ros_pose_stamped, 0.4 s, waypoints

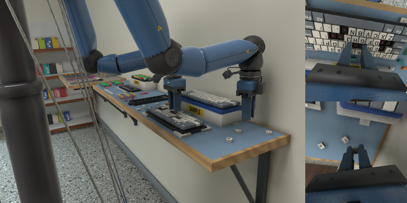R 545 -219 60, 0 0 -100, 94 33 0, 17. L 405 23 53, 0 0 -100, 4 100 0, 28. Base. Camera -61 -722 319, 43 87 -26, 89 -45 -6
right_pose: {position: {x: 0.5451, y: -0.2192, z: 0.0595}, orientation: {x: 0.577, y: 0.817, z: 0.000, w: 0.002}}
right_gripper: {position: 0.0173}
left_pose: {position: {x: 0.4052, y: 0.0228, z: 0.0529}, orientation: {x: 0.020, y: 1.000, z: 0.002, w: 0.000}}
left_gripper: {position: 0.0275}
base: {forward: 0.0000, left: 0.0000, turn_left: 0.000}

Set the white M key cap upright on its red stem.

right_pose: {position: {x: 0.4985, y: -0.2023, z: 0.0645}, orientation: {x: 0.362, y: 0.932, z: -0.001, w: 0.001}}
right_gripper: {position: 0.0134}
left_pose: {position: {x: 0.4003, y: 0.0647, z: 0.0648}, orientation: {x: 0.218, y: 0.976, z: 0.001, w: 0.000}}
